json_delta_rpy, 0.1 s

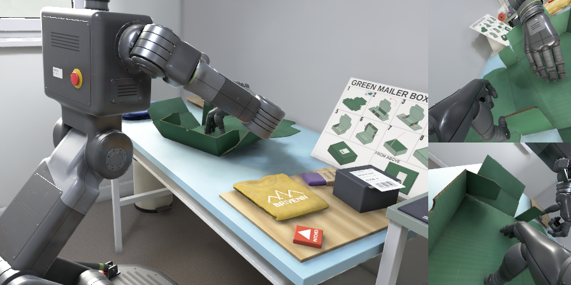R 472 -15 775, 2 2 -100, 28 96 2, 96, tips 15 -9 122, 21 106 124, 4 106 125, -13 107 122, -28 104 102. L 640 95 826, 3 -14 -99, -24 96 -14, 28, tips 16 -17 106, 16 -76 107, 6 -44 74, -10 -41 66, -21 -39 60. Base. Camera -557 -943 1253, 70 63 -34, 68 -73 4

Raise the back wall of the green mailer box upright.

{"left": {"position": {"x": -6.7, "y": -0.6, "z": 4.6}, "rotation": {"roll": 0.0, "pitch": 0.0, "yaw": -0.5}}}
